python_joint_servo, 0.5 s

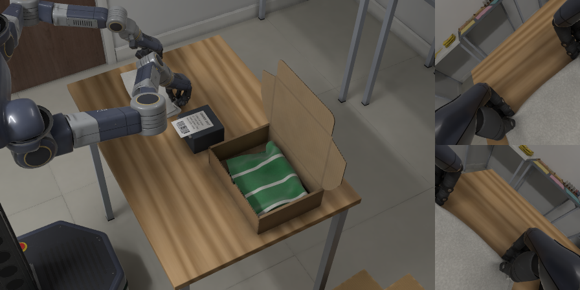R joints -1 83 -104 62 60 -55 68, 585 89 30, -8 4 -100, 98 17 -7, 0, tips 15 39 125, 17 55 127, 3 51 125, -12 47 122, -28 49 109. L joints 56 74 -94 81 63 -52 25, 581 278 31, -8 -3 -100, -99 12 8, 0, tips 14 -37 124, 19 -52 126, 3 -50 125, -13 -47 122, -28 -49 109. Torso joints 558. Base. Camera 53 -1228 1380, 31 59 -75, 89 -46 0
right.servo_j([-0.024, 1.450, -1.819, 1.074, 1.048, -0.967, 1.195])
right.gripper.move(0.000)
right.move_thumb(0.015, 0.039, 0.125)
right.move_index(0.017, 0.055, 0.127)
right.move_middle(0.003, 0.051, 0.125)
right.move_ring(-0.012, 0.047, 0.122)
right.move_little(-0.028, 0.049, 0.109)
left.servo_j([0.983, 1.283, -1.640, 1.416, 1.104, -0.914, 0.428])
left.gripper.move(0.000)
left.move_thumb(0.014, -0.037, 0.124)
left.move_index(0.019, -0.052, 0.126)
left.move_middle(0.003, -0.050, 0.125)
left.move_ring(-0.013, -0.047, 0.122)
left.move_little(-0.028, -0.049, 0.109)
torso.move(0.558)
base.move(0.000, 0.000, 0.000)

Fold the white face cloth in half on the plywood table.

right.servo_j([-0.044, 1.430, -1.810, 1.006, 1.055, -0.938, 1.153])
right.move_thumb(0.018, 0.068, 0.112)
right.move_index(0.020, 0.035, 0.119)
right.move_middle(0.004, 0.045, 0.122)
left.servo_j([0.947, 1.275, -1.634, 1.357, 1.110, -0.900, 0.415])
left.move_thumb(0.018, -0.062, 0.113)
left.move_index(0.020, -0.033, 0.118)
left.move_middle(0.005, -0.042, 0.122)
left.move_ring(-0.013, -0.048, 0.122)
left.move_little(-0.028, -0.050, 0.109)
